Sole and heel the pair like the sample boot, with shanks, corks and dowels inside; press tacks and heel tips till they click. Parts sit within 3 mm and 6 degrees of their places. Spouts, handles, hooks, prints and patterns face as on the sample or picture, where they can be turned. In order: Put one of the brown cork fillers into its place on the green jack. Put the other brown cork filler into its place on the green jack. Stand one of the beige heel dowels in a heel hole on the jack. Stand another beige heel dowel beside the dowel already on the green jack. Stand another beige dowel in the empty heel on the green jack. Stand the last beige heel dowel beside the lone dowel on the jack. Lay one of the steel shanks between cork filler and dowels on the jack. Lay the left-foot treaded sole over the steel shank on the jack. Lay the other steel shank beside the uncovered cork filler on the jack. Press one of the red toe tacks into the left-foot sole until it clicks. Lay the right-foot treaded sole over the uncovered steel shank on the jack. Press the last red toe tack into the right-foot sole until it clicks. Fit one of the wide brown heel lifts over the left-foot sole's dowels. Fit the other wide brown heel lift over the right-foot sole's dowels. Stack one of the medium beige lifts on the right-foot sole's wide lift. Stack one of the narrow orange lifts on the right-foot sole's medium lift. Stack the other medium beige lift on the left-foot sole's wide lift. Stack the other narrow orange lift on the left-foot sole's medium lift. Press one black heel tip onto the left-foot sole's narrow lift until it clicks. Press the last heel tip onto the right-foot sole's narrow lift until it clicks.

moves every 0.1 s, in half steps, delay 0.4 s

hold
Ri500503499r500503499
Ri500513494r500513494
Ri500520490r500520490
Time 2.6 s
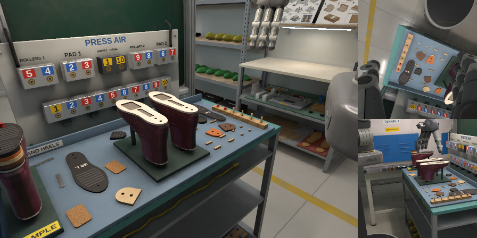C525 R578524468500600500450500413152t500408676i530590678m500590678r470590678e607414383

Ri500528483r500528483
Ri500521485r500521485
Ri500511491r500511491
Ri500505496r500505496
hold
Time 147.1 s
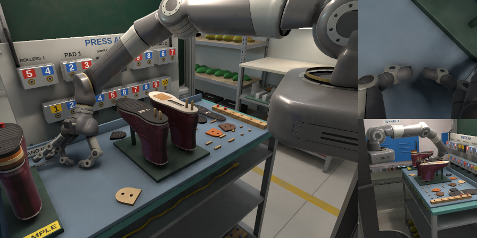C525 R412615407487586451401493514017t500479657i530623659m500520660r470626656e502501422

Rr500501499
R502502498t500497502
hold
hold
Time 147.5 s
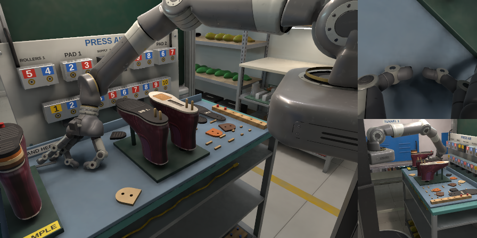C525 R417615405487586451401493514017t500480657i530623659m500520660r470626655e504496424

R498494502t500496503r500501498
R491488502
R486482499t500498501r500499500
R479482494t500501499r500502498
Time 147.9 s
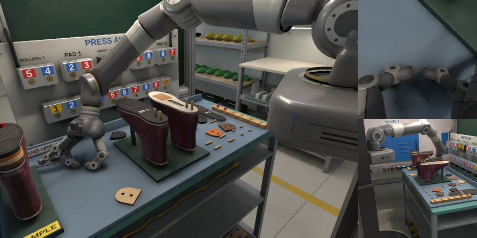C525 R418615404487586451401493514017t500480657i530623659m500520660r470626655e504495425

R462488484r500504496
R447496479
R441500478r500504496
R445500478
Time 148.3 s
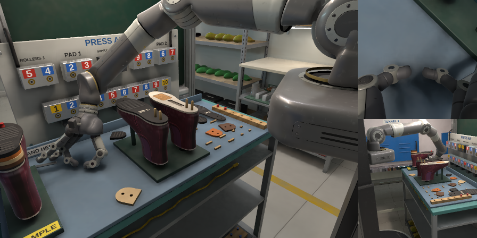C525 R416613404488586451401494514020t500476659i530623659m500520660r470623659e504495424

R459500483
R474500488
R489500496
hold
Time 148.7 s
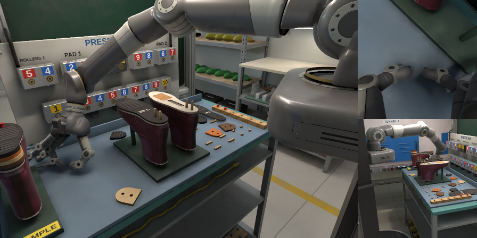C525 R406611400488586451401494514019t500477658i530623659m500520660r470622659e498501416

hold
hold
R506506493500498500500
R509514487498498498500
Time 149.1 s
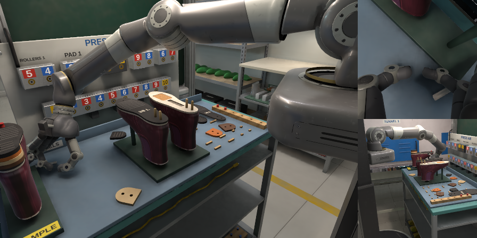C525 R399611397488586451401494514019t500478658i530623659m500520660r470622659e494508410

R506516491
R505514497
R507508504r500502498
R513504505r500502498
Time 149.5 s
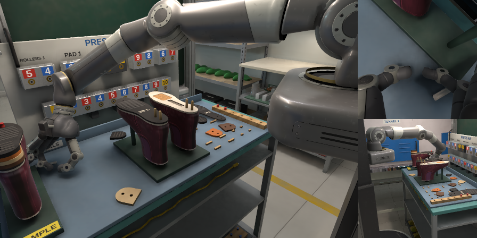C525 R400612397488586451401494513019t500478658i530623659m500520660r470622659e494508411

R517504506r500503498
R521502506r500504496
R525502509501500496500
R529500510503500496500r500499500
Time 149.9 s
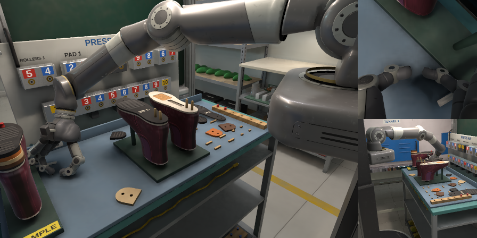C525 R401614396488586451401494513019t500478658i530623659m500520660r470623658e494508411

R532500511505500497500
R535500509507498497500r500498501
R537498508507498495500r500498501
R537498508507500495500r500498502
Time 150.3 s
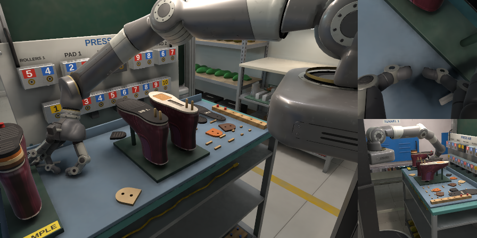C525 R405615398489587451401495513018t500478658i530623659m500520660r470627654e496504414

R535500509507500495500r500497503
R533500507507498495500
R527500506505498497500r500498502
R522500504503500496500r500498502
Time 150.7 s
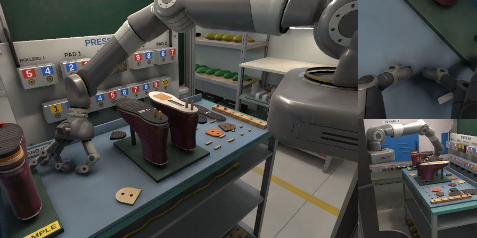C525 R413614400491589455401496512018t500478658i530623659m500520660r470625656e499496418

R516500503503500496500
R508502502
R504502501r500498503
R502500500
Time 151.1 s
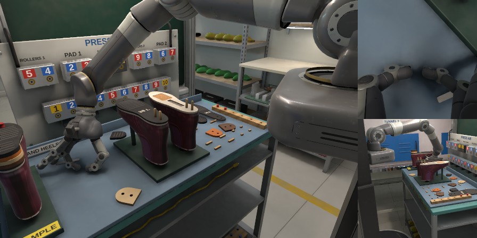C525 R420614401493591460401497511018t500478658i530623659m500520660r470624656e501489419

Rr500498503
hold
Rr500499501
R498498500
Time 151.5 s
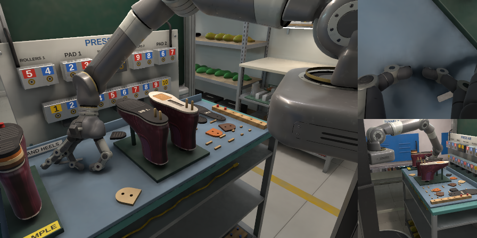C525 R422614402493592461401498511018t500478658i530623659m500520660r470625656e502487419

R496494499
R498486500e502494500
R498476500502504498500e505484503
R495470503506520499500e504462493
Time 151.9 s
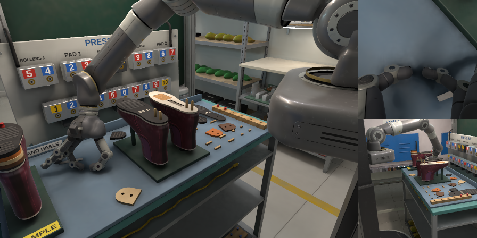C525 R422614402493592461401498511018t500478658i530623659m500520660r470625657e502487419

R491472506511538498500t500496500m500504500e502446480
R484476509513554495500t500495500m500506500
R479480512512564492500m500505500
R477486514512568492500
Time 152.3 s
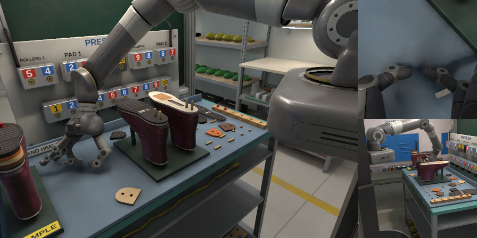C525 R422610402493592463401498515018t500478658i530623659m500520660r470625657e503485420

R476492516512570490500
R477496514510570490500
R477498514508570489500
R476496516507568487500
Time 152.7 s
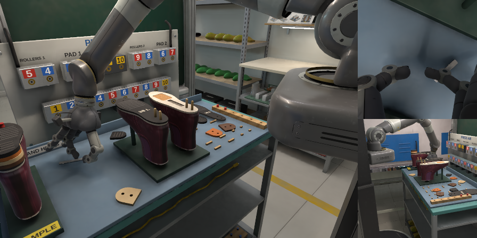C525 R418606405484596476416499555028t500474658i530623659m500525660r470625657e502474413

R474498517507568485500
R469502520505570485500
R467508522501566484500
R470516525499552485500
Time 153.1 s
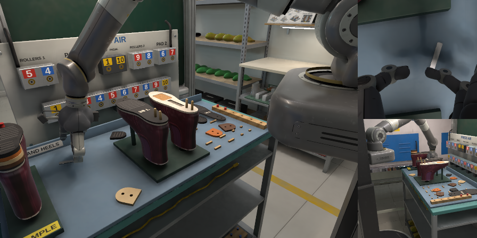C525 R413605409484598492457500590029t500473658i530623659m500525660r470625657e495470397

R475522523499538487500
R485524513500522492500
R493522505501508496500
hold
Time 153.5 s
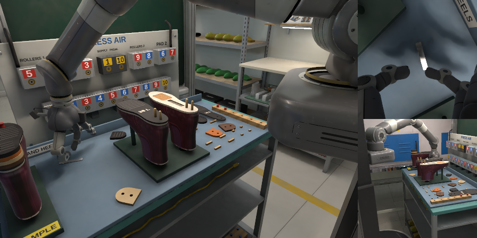C525 R406605414494600500507501600029t500473658i530623659m500525660r470625657e488480385

hold
hold
hold
R500512500500498500500
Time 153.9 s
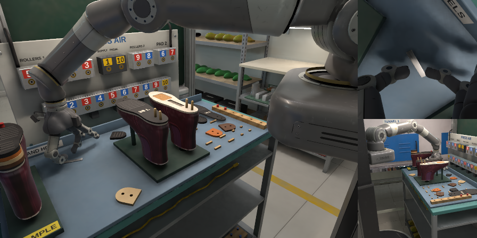C525 R403610416500600500522500598029t500473658i530623659m500525660r470625657e485495386

R502524500
R502524500
R500516500
R500512500
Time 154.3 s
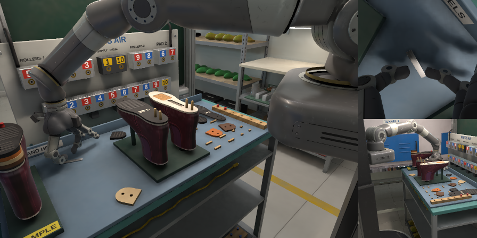C525 R403610416500600500521500598029t500473658i530623659m500525660r470625657e485495386

R500508500
hold
hold
Rt500507500m500495500
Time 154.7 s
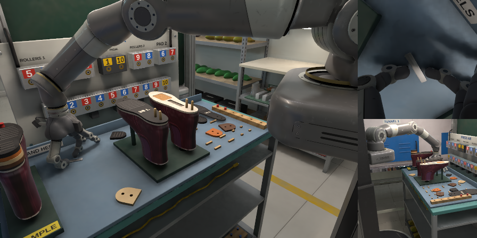C525 R403615416500600500521500598029t500473658i530623659m500525660r470625657e485499386

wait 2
Rm500495500
Rt500502500m500495500
Rt500498500m500495500
Rt500499500m500499500
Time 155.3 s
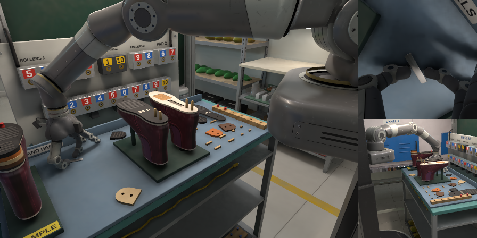C525 R403616416500600500521500598022t500477658i530623659m500522660r470625657e485499386

Rt500501499i500501499m500497499r500499501
Rt500504498i500497503m500495497r500495504
Rt500505498i500492506m500494497r500491508
Ri500490508m500495498
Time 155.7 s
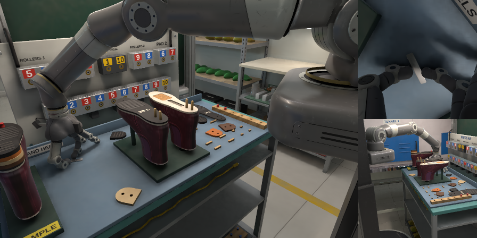C525 R403615416500600500521500598015t500479658i530623659m500517660r470625657e485499386

Ri500492506r500492506
Rt500503499i500492506m500496499r500492506
Ri500492506r500492506
Rt500504499i500492506m500495499r500492506
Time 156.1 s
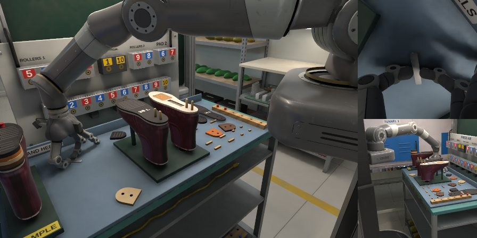C525 R403616416500600500521500598009t500481657i530621661m500513658r470621660e485500386

Rm500495498
R500500498r500492506
R500496498t500505498i500493505m500494497
R500496498
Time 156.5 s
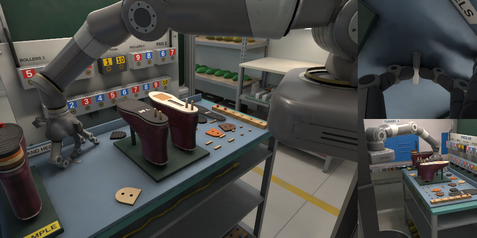C525 R403615417500600501521499598007t500482657i530616664m500512658r470616664e485499385

R500490498
R502482498
R505472503
R507464507498498500500
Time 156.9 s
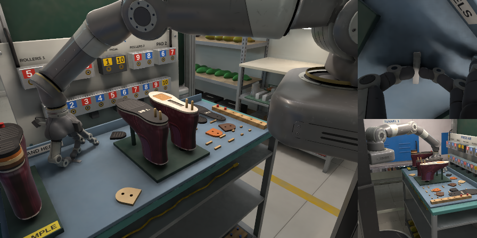C525 R403614417500600502521498598007t500482658i530612667m500512659r470612667e485498385

R513454509
R520444514500496500500
R529430520500496500500
R538416526500496500500
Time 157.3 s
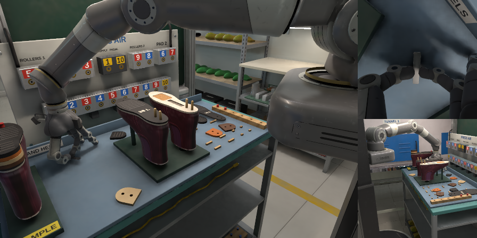C525 R404611416500600500521500598007t500483658i530608670m500513659r470608670e485494386

R545410532500496498500
R550410535500494498500
R554412536
R556414536498498498500
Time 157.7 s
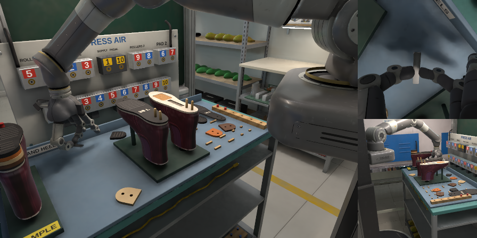C525 R408598420499600500518500598007t500483658i530608670m500513659r470608670e488481386

R562422535
R567432530500504498500
R577444524500512498500
R590458521498520498500
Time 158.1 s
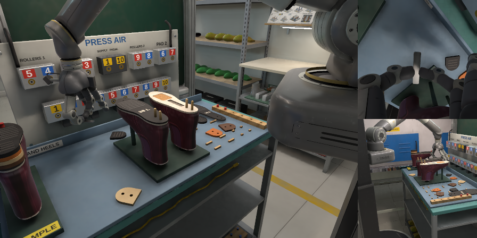C525 R419578427499600500515500599007t500483658i530608670m500513659r470608670e496461388

R599472516498526498500
R603484513500530498500
R605490507500532498500
R605494505498534498500
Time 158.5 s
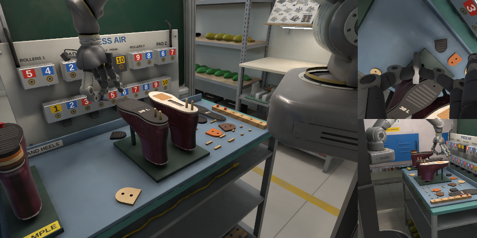C525 R434563433499600500519500598007t500483658i530608670m500513659r470608670e507445388

R607500506498536498500
R609504508500536498500
R603508505500534498500
R599516504500534498500
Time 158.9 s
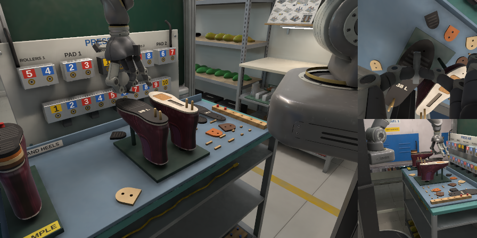C525 R456559436499600500540500592007t500483658i530608670m500513659r470608670e519432386

R585526505500528498500
R563534503500520498500
R536534501498514498500
R516528501
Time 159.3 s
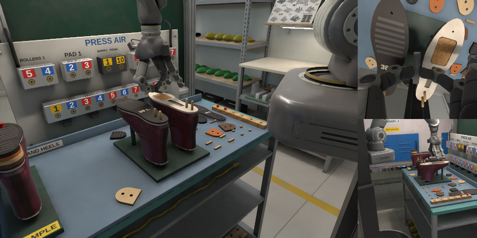C525 R480559437499600500563501577007t500483658i530608670m500513659r470608670e530424383

R504518501500500500500
R500508498
hold
hold
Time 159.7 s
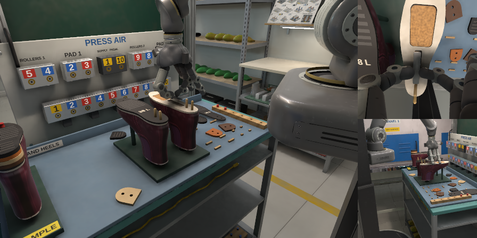C525 R495566438500600500576500565007t500483658i530608670m500513659r470608670e533423385

hold
R500502500
R500504500
R500506500
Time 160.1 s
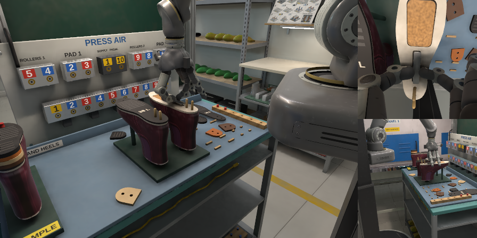C525 R495569438500600500576500565007t500483658i530608670m500513659r470608670e531424386

R500506500
R500506498
R500506498
R500504500e503500507
Rt500503499m500495498
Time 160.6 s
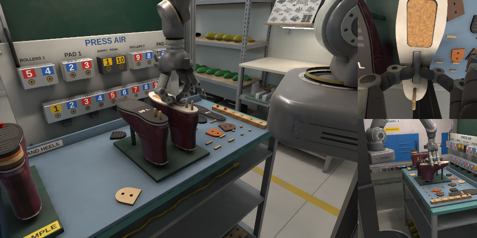C525 R495570438500600500576500565007t500483658i530608670m500513659r470608670e531424386

Rt500501500m500498499
Rt500499500m500501500
Rt500497500m500502500
Rt500496500m500504500
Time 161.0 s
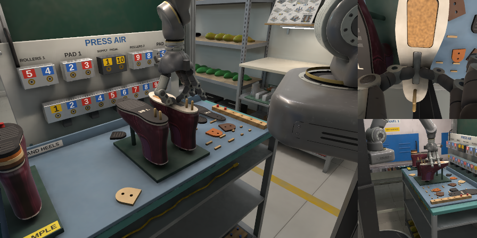C525 R495571438500600500576500565007t500483658i530608670m500513659r470608670e531425387

hold
Rt500496501
Rm500503500
Rt500497501
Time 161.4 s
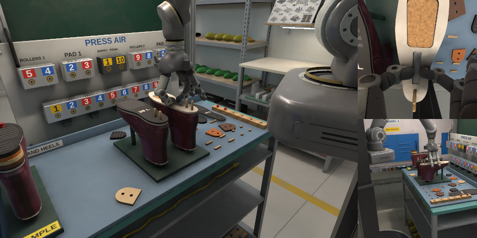C525 R495571438500600500576500565008t500482657i530608670m500513659r470608670e531424387

hold
Rm500500501
hold
Rm500499500
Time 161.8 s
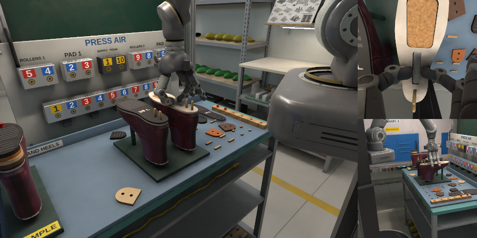C525 R495571438500600500576500565015t500479657i530608670m500517659r470608670e531425387

R500500500t500496501i500504497m500502500r500504497
R500492500t500496502i500508494m500503501r500508494
R503482505i500512490r500510492
R512474519t500501500i500510492r500509494
R523474537500500498500t500501499i500509493m500502500r500507495
R539484559i500506495r500510491
R550498576502500498500r500508493
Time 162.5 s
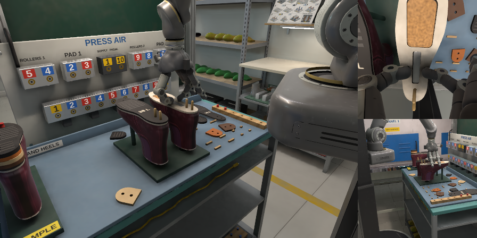C525 R495569438500600500576500565021t500475658i530613667m500519660r470610669e531424387

R554510587r500506494
R553518589
R553526589500500498500
R553532589502500498500
